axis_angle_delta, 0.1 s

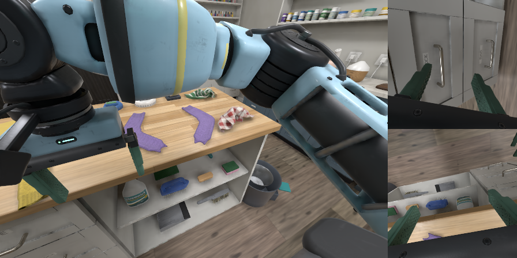R 430 45 982, 0 0 -100, 0 100 0, 110. L 416 366 574, 77 -13 -62, -58 26 -77, 65. Base. Head -25 35. Camera 234 -37 1190, 74 -35 -57, -42 -91 0

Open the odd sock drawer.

right position: 0.0 0.0 0.0
left position: 1.5 1.3 -0.4; rotation: -0.40 -0.45 0.80 8.7; gripper: 6.1
base: 0.0 0.0 0.0
